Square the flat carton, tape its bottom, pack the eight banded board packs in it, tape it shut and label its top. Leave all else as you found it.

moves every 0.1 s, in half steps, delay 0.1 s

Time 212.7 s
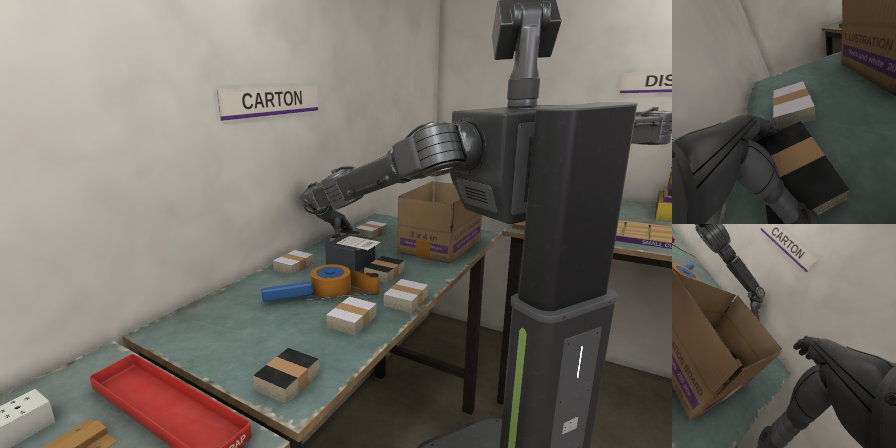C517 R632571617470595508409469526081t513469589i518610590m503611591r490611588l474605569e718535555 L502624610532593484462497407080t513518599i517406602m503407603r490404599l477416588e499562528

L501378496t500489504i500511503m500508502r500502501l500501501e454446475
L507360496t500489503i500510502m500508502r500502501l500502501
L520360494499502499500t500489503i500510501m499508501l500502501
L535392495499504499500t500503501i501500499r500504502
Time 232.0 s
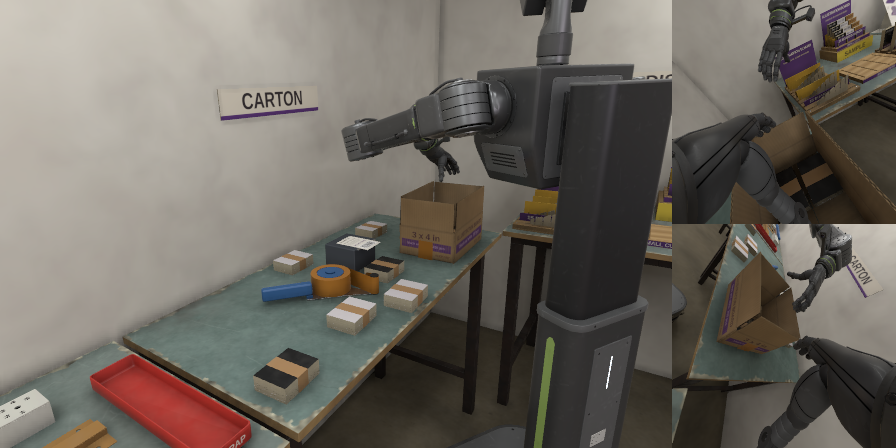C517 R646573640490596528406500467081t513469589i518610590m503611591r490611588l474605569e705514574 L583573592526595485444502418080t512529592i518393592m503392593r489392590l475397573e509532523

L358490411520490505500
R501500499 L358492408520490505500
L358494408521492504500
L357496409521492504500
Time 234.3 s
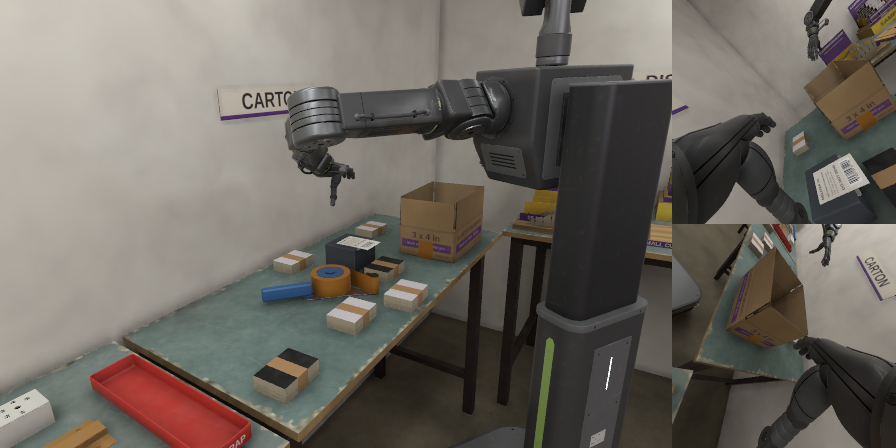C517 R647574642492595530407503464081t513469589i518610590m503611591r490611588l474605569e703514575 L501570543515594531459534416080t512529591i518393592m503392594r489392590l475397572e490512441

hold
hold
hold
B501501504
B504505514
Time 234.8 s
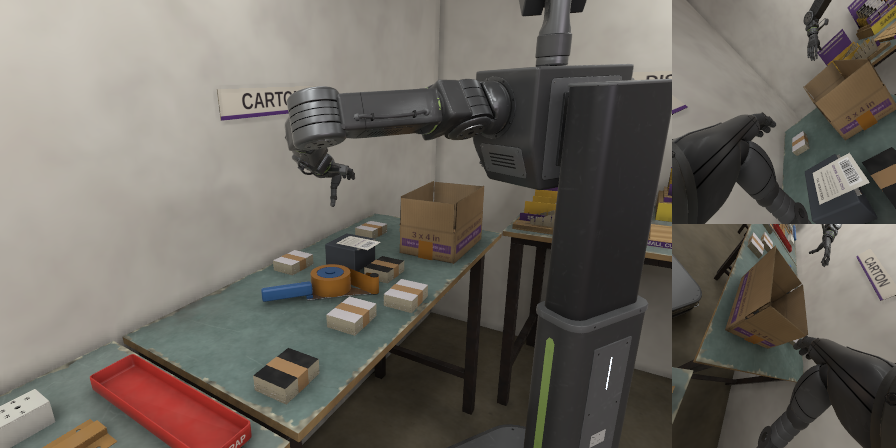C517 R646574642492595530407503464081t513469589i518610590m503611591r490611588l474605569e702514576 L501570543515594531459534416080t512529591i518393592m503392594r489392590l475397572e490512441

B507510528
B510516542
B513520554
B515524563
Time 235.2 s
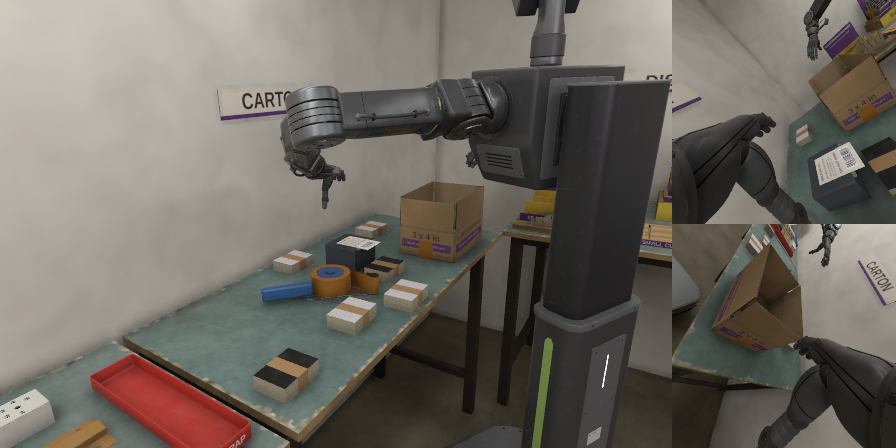C517 R625574645489595529411503455081t513469589i518610590m503611591r490611588l474605569e682514586 L489570532512594532467534412080t512529591i518393592m503392594r489392590l475397572e488512427

B516526569
B517527572
B517526572
B516525568
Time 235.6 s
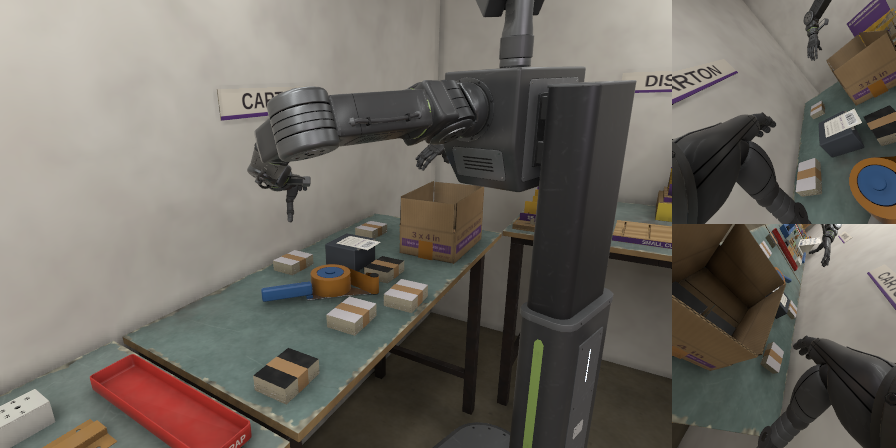C517 R575574644483595526422503437081t513469589i518610590m503611591r490611588l474605569e644514599 L466570505505594534487534407080t512529591i518393592m503392594r489392590l475397572e487512402

B514522561
B512519551
B509514539
B506509524
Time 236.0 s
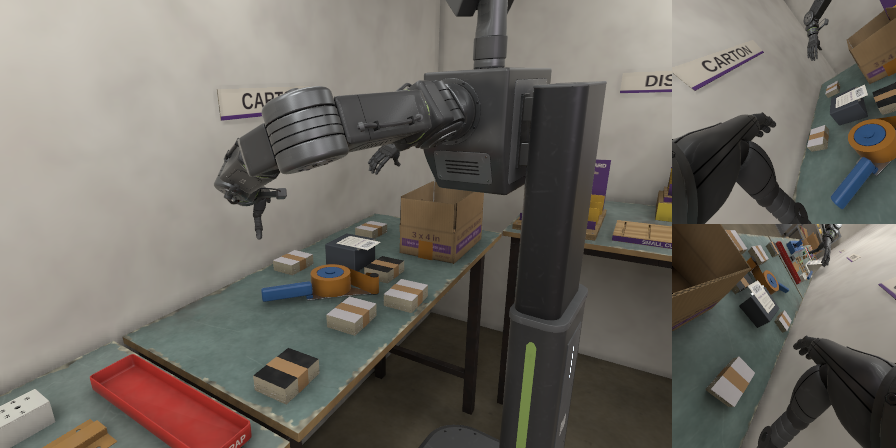C517 R535574635479595523434504425081t513469589i518610590m503611591r490611588l474605569e614514603 L452570480499594535503535406080t512529591i518393592m503392594r489392590l475397572e491512384

B503504510
hold
hold
L503498500
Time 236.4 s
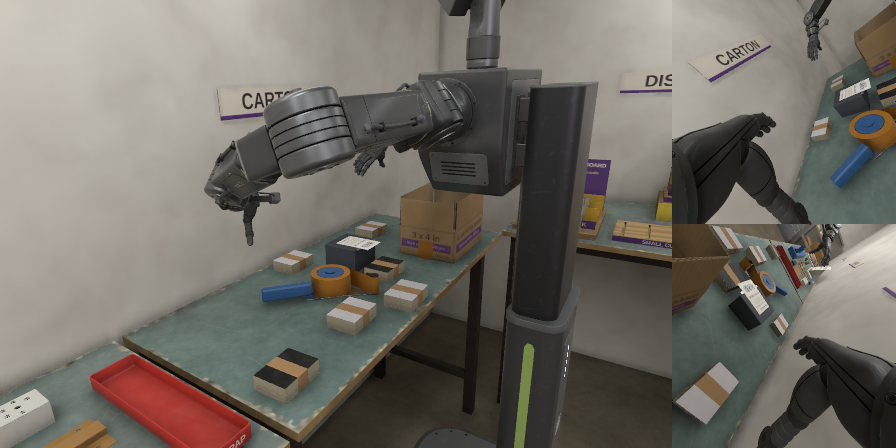C517 R529574633478595522437503423081t513469589i518610590m503611591r490611588l474605569e611514603 L451570476498594534506535406080t512529591i518393592m503392594r489392590l475397572e491512382

hold
hold
hold
hold
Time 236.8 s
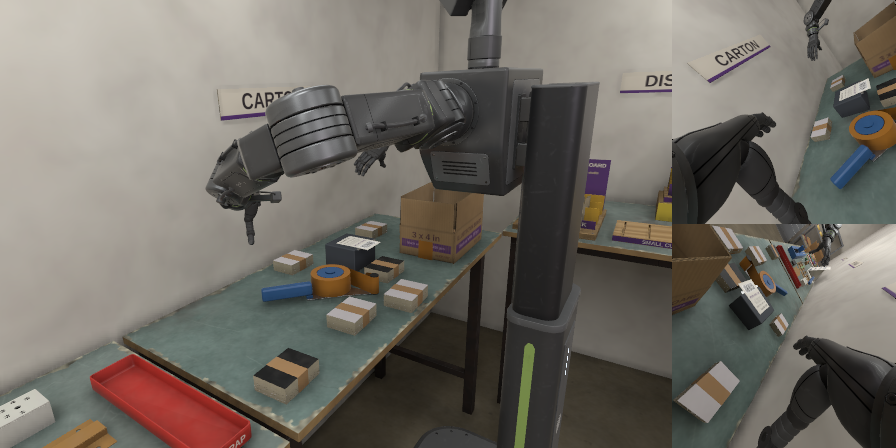C517 R529574633478595522436503423081t513469589i518610590m503611591r490611588l474605569e611514603 L451570476498594534506534406080t512529591i518393592m503392594r489392590l475397572e491512382

hold
R501542499
R499588499
R496622499
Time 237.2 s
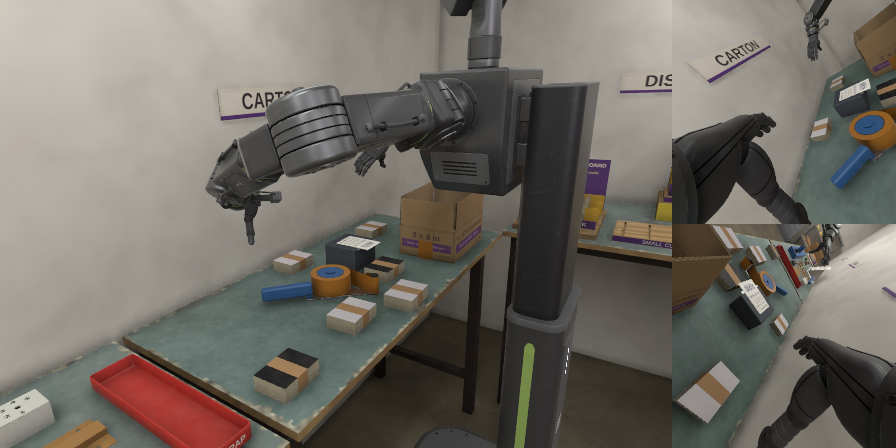C517 R529577633478595522437503423081t513469589i518610590m503611591r490611588l474605569e609516603 L451570476498594534506534406080t512529591i518393592m503392594r489392590l475397572e491512382

R496634499
R497636500e449562495
R499634499
R499624499
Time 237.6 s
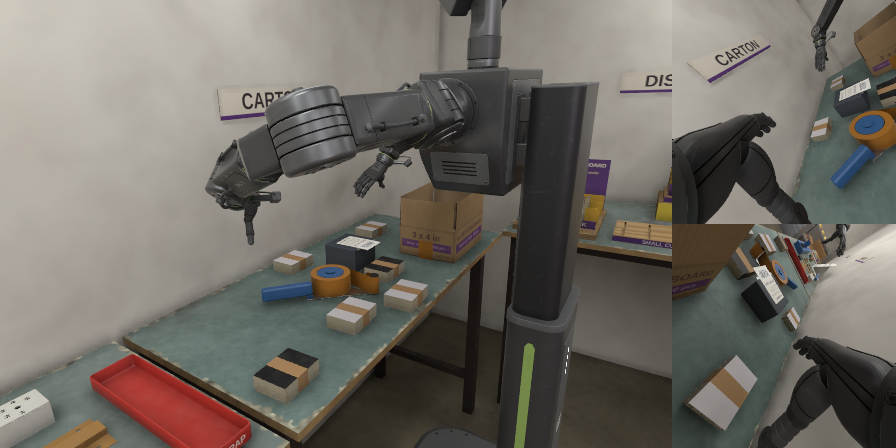C517 R528599634478595521437503423081t513469589i518610590m503611591r490611588l474605569e602527603 L451570476498594534506534406080t512529591i518393592m503392594r489392590l475397572e491512382

R500610497
R500592497501498501500
R501574499
R503548497
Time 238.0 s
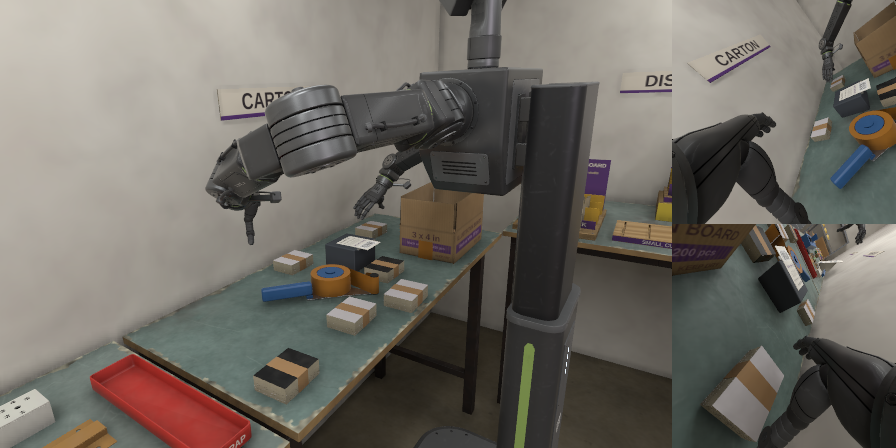C517 R527617633478595521437503422081t513469589i518610590m503611591r490611588l474605569e594537599 L451570476498594534506534406080t512529591i518393592m503392594r489392590l475397572e491512382

R503524497
hold
R501500499
hold
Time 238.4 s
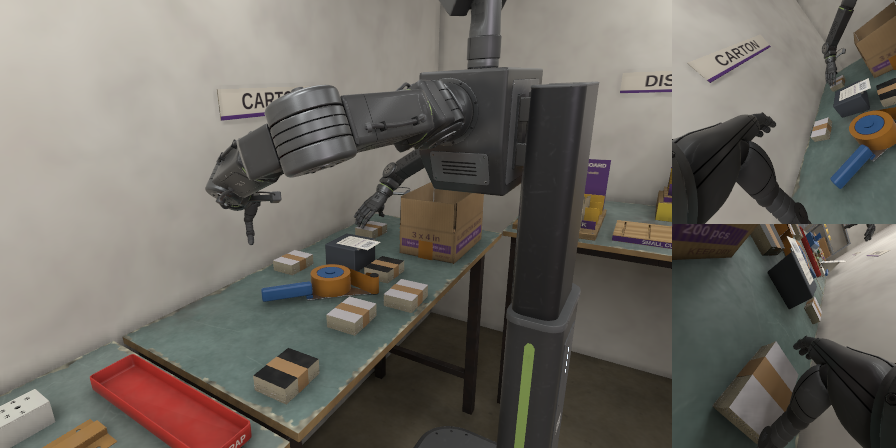C517 R527622633477595522437503422081t513469589i518610590m503611591r490611588l474605569e593540598 L451570476498594534506534406080t512529591i518393592m503392594r489392590l475397572e491512382

hold
R504516504t500505505i500494505m500493505r500494505l502495506e488524489
R507530507t500510509i500489509m500488509r500488509l502491510e477538481
R509530505t500511508i500488509m500487509r500488509l502490510e477536481
R504518501t500508505i500487508m500487508r500487508l501489509
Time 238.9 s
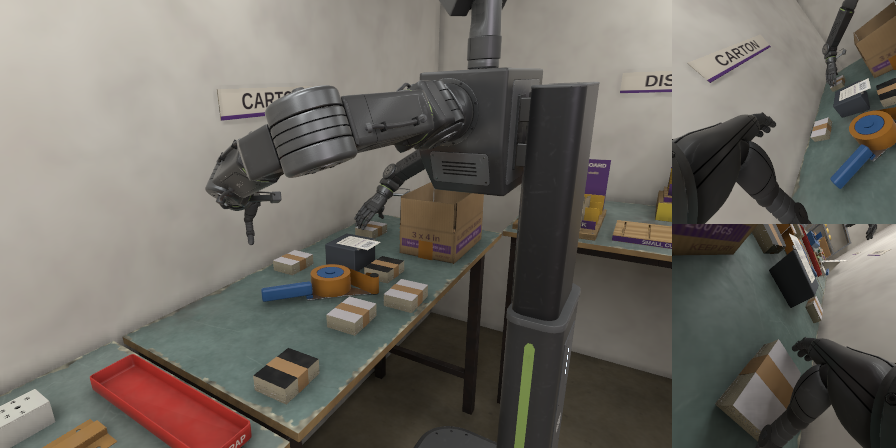C517 R528625634477595522437503422081t513475595i518603596m503603597r490603594l476599577e591544596 L451570476498594534506534406080t512529591i518393592m503392594r489392590l475397572e491512382

Rt500505503i500493505m500487507r500488507l500489508
Ri500501499m500488505r500488505l500490507
Rt500497498i500496501m500501499r500501500l500498502
Rt500500499i500491503r500501500
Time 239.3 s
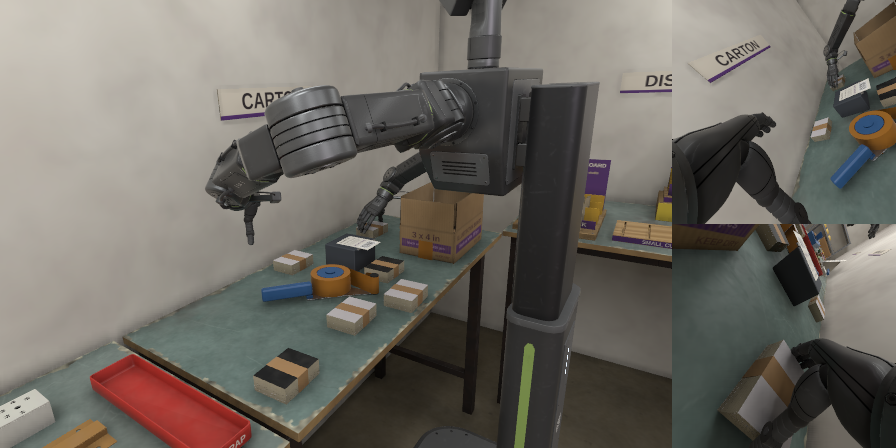C517 R528626634477595521437503422081t513478598i517599599m503592604r489592601l476587586e590545596 L451570475498594534506535406080t512529591i518393592m503392594r489392590l475397572e491512382

Rt500503500i501491503r500502499
Rt500503500i501497500m500500499r500498501
Ri501498500
Rt499500500i501497500
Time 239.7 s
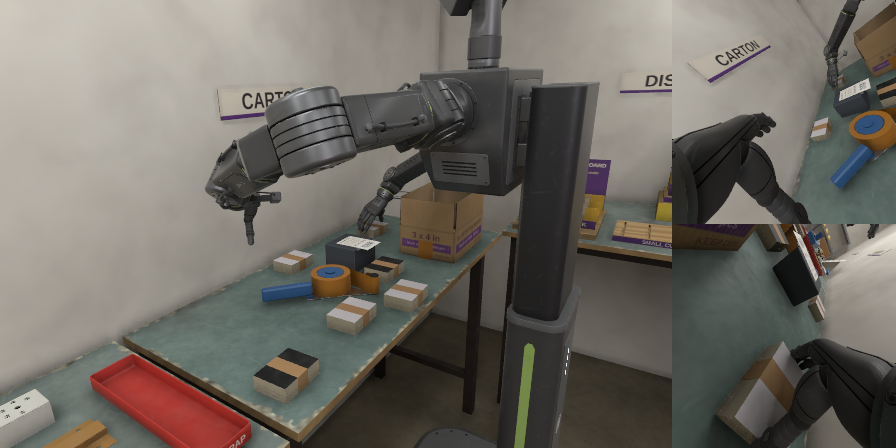C517 R528626634477595521437502422081t513479596i517597601m503595602r490593601l476589585e590545596 L451570475498594534506534406080t512529591i518393592m503392594r489392590l475397572e491512382

Rr500498501
hold
R503496500
R504490501
R504474501t500502501i501498500
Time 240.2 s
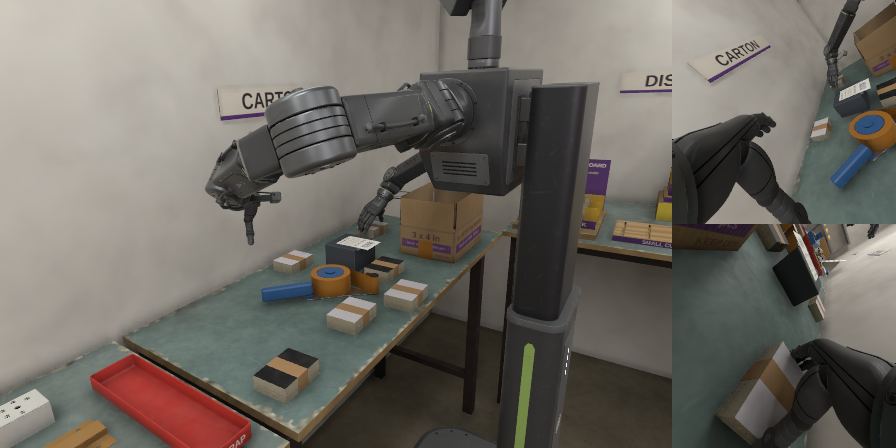C517 R528625634477595521437503422081t512478596i517596601m503594602r490591602l476589585e590545596 L451570476498594534506534406080t512529591i518393592m503392594r489392590l475397572e491512382

R503452500
R501414499t500508504i500496501m500495503r500499500l500497502
R501382499t500505502i500494502m500494503r500498500l500496502
R503360497t500505502i500494502m500494503e561418526
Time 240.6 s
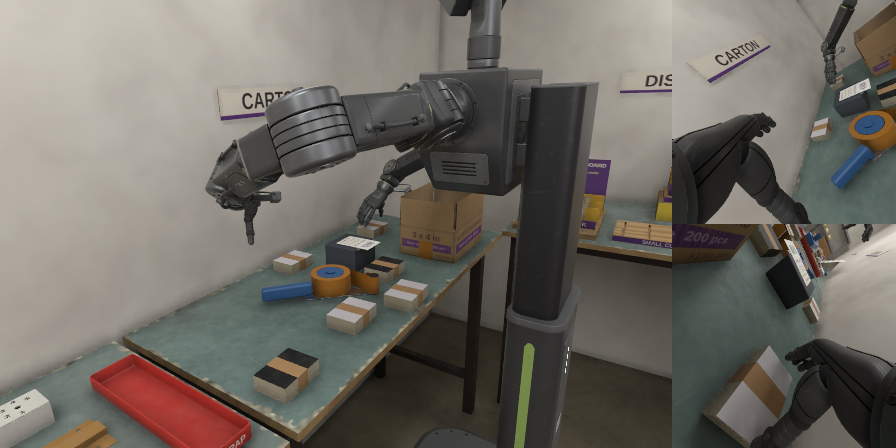C517 R528614635478595522437503422081t512484599i517588605m503591604r490589602l476586587e598537600 L451570476498594534506534406080t512529591i518393592m503392594r489392590l475397572e491512382

R503374497t500498500i500497501m500499501r500496500
R503418497t500505504i500498500m500495501r500495500l500498501
Rt500508504i500500499m500494500r500495500l500497502
Rt500510504i500500499r500495500
